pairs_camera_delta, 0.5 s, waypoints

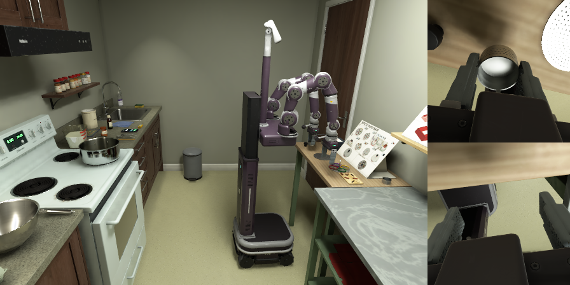R 718 100 1673, 0 94 35, 8 35 -93, 94. L 767 -4 2088, 0 93 36, 10 36 -93, 47. Base. Camera 808, 0 -94 -35

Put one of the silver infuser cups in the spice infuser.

R: position x=+0 y=+0 z=+0 rotation rx=+0.0 ry=+0.0 rz=-0.1 | L: position x=+24 y=-47 z=-90 rotation rx=-0.4 ry=-3.6 rz=-1.3 grip=-6 | base forward=+0 left=+0 turn_left=+0.0
